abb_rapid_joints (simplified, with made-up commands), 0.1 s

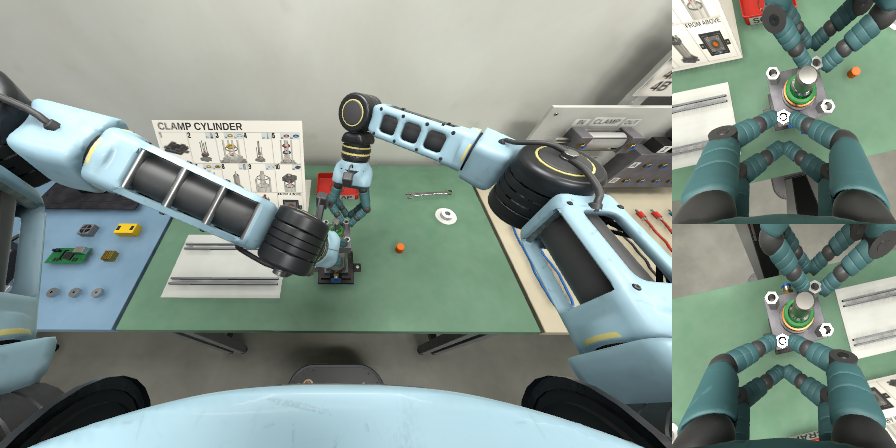R joints 86 13 -89 66 111 -99 -23, 456 -26 189, -44 10 -89, 22 98 0, 7, tips 19 -13 130, 19 10 130, -19 5 128, -19 -6 128. L joints 111 25 -113 135 -115 71 13, 370 27 187, 44 -11 -89, -23 -97 0, 7, tips 18 11 129, 19 -12 130, -19 -5 127, -19 5 127. Torso joints 779. Base. Head 0 54. Camera 128 1 619, 58 0 -81, 0 -100 0
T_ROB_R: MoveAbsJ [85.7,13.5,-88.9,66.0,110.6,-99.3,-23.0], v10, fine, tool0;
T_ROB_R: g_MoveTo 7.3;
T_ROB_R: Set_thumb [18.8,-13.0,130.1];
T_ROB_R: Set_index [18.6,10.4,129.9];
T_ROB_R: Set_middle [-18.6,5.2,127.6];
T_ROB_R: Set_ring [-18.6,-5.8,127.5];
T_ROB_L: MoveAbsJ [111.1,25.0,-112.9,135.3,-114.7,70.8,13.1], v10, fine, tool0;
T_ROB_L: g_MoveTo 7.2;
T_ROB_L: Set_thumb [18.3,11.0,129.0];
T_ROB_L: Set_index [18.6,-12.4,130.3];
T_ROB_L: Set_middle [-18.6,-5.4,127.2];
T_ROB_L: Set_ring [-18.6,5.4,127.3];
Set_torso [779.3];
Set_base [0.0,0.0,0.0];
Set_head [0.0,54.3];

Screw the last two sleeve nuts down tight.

T_ROB_R: MoveAbsJ [84.4,22.3,-87.2,76.3,111.5,-91.3,-4.2], v500, fine, tool0;
T_ROB_R: g_MoveTo 0.0;
T_ROB_R: Set_thumb [18.8,2.0,123.7];
T_ROB_R: Set_index [18.6,-11.2,118.4];
T_ROB_R: Set_middle [-18.6,-11.1,118.7];
T_ROB_R: Set_ring [-18.6,10.5,118.7];
T_ROB_L: MoveAbsJ [112.7,33.9,-116.2,137.6,-115.4,59.8,-10.4], v400, fine, tool0;
T_ROB_L: g_MoveTo 0.0;
T_ROB_L: Set_thumb [18.3,-1.5,123.0];
T_ROB_L: Set_index [18.6,11.2,117.8];
T_ROB_L: Set_middle [-18.6,9.5,118.9];
T_ROB_L: Set_ring [-18.6,-10.4,118.5];
Set_base [0.1,0.0,0.0];
